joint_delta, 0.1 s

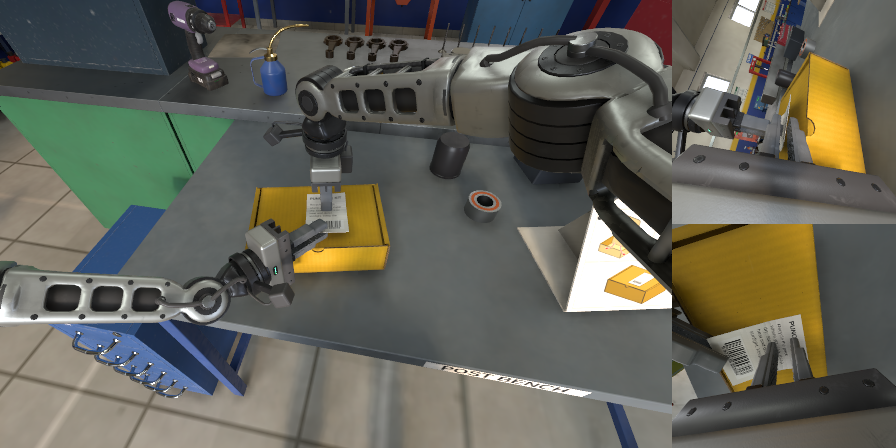R joints 91 -4 -114 51 107 -71 -41, 535 19 89, 1 0 -100, 100 5 1, 18. L joints 59 45 -108 107 -72 -35 49, 455 30 94, 67 -73 -10, -15 0 -99, 11. Torso joints 479. Base. Head 0 49. Camera 116 0 500, 66 0 -75, 0 -100 0

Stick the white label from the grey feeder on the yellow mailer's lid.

R492498495497494509500501 L500500501498495499502501 B500500500
